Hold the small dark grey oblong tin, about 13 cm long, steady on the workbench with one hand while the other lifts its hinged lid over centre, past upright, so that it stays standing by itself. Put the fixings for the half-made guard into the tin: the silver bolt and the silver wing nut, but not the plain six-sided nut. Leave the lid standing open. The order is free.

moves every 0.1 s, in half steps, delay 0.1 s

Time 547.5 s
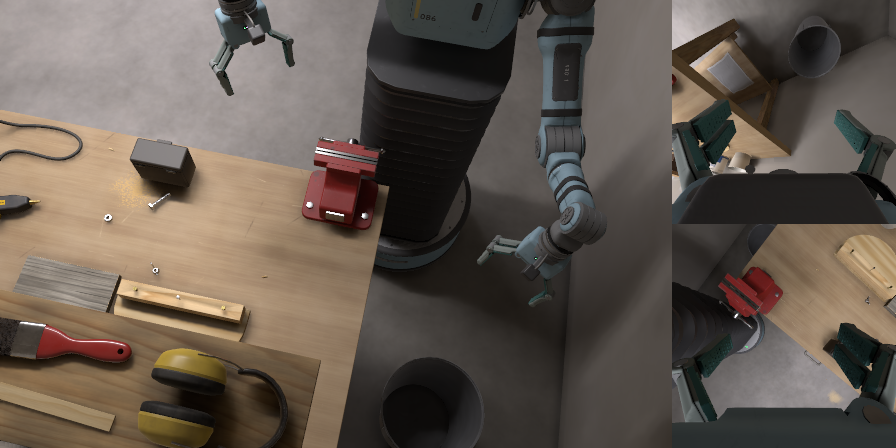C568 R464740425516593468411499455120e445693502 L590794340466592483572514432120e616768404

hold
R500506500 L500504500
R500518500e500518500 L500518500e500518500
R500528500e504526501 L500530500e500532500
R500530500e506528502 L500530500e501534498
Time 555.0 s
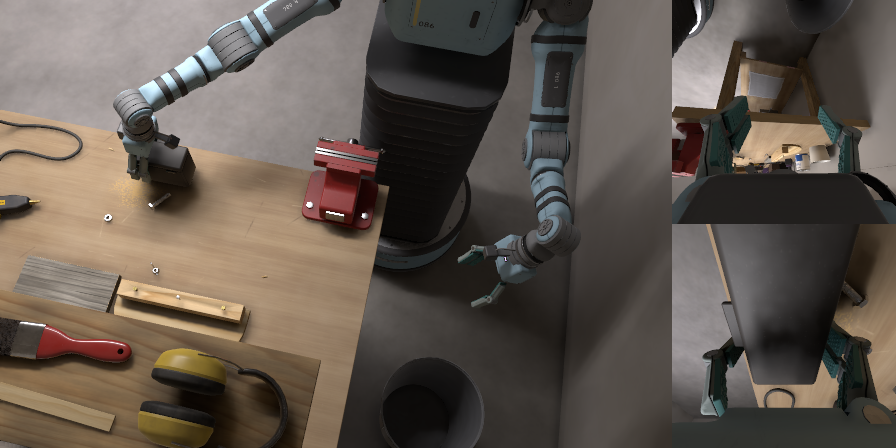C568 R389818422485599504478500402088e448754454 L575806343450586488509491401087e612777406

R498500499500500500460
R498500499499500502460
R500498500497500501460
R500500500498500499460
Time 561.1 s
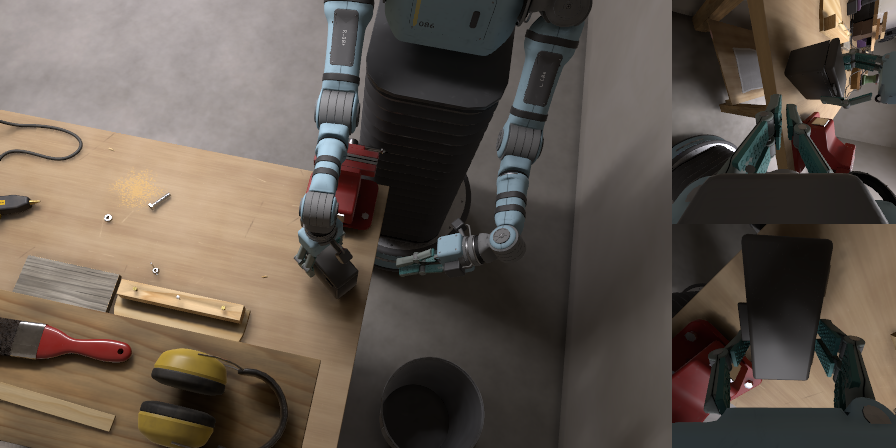C568 R494814361504600495425499434082e501767422 L540815356417555500447420527005e601784414

R502512501477500476500 L477502511469520510500
R500510500475500476500 L479502511468520512500
R500510500475500476500 L479500509467518509495
R500510500474500478500 L479502509467518509500
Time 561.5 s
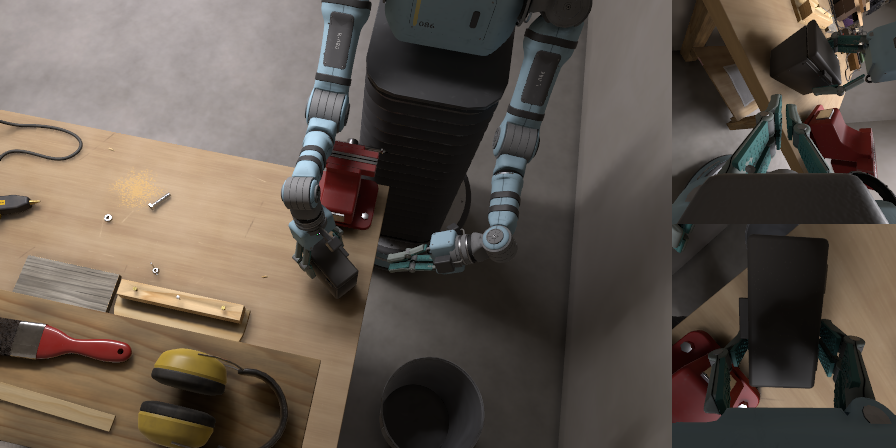C568 R495816361520595477425499434082e496777431 L535816358413549501459426553005e599784416

R500510500474500478500 L479502511467518509500
R500510500475500476500 L479502509467516509500
R501510498475500476500 L479500509466516511500
R501510498474500478500 L479500509466516511500
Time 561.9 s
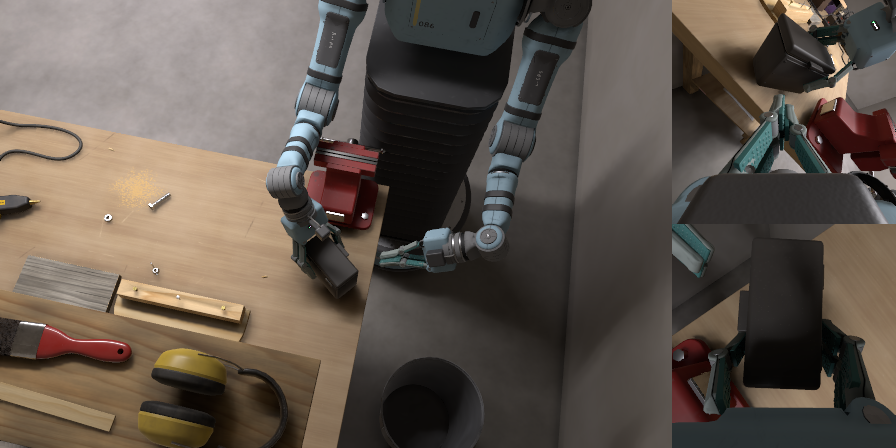C568 R495818361534585460425499434082e490784440 L530816360410544501472439574000e598785417

R500508500474500478500 L480500508467514509500
R500508500475500476500 L481502510465512508500
R502508501475500476500 L481500510465512508500
R502510501472500477500 L479500509465512508500
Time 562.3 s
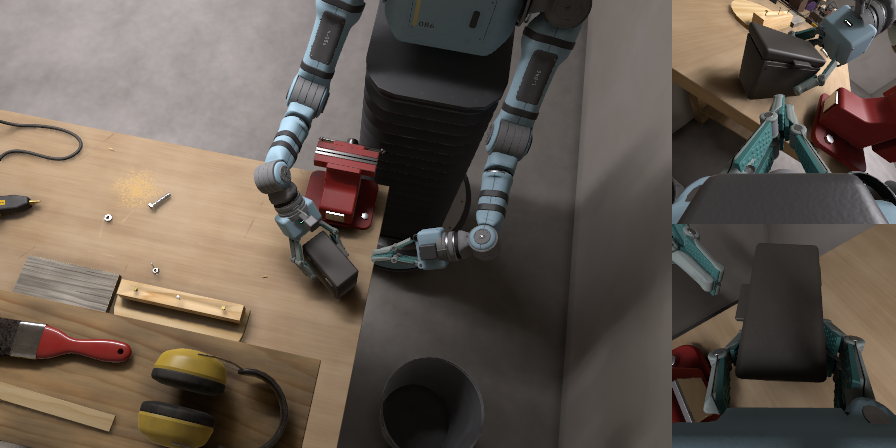C568 R495820360547570446425500434082e485788448 L526816362407537501484458589000e596786418

R500510500474502478500 L481502510465512508500
R500510500474502478500 L482502508465510508500
R498508499478502479500 L482502508467510509500
R497506501483500483500 L485500507469508508500
